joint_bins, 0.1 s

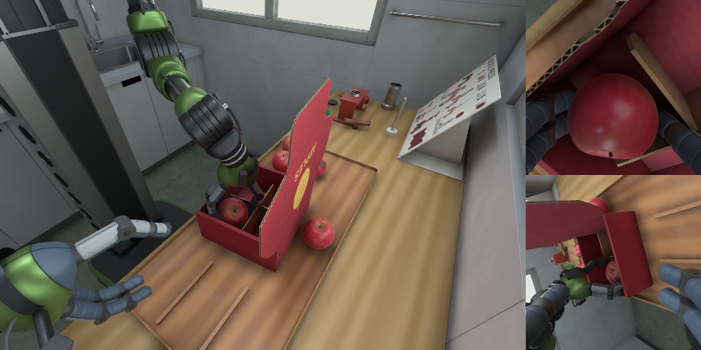R joints 31 18 73 95 -104 92, 574 -268 221, 24 77 -59, -17 -56 -81, 79, tips 0 -49 146, 12 47 147, -12 47 146. L joints -31 19 73 -27 -80 -97, 549 -43 67, -4 -24 -97, 68 70 -20, 63, tips 0 41 145, 12 -39 147, -12 -39 146. Torso joints 706. Base. Camera 787 -343 528, -35 66 -67, 88 47 1

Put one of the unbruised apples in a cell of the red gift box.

128 128 128 128 128 128 159 128 128 128 128 128 128 128 128 128 128 128 125 128 131 129 96 128 131 129 128 125 129 128 126 129 128 128 128 128
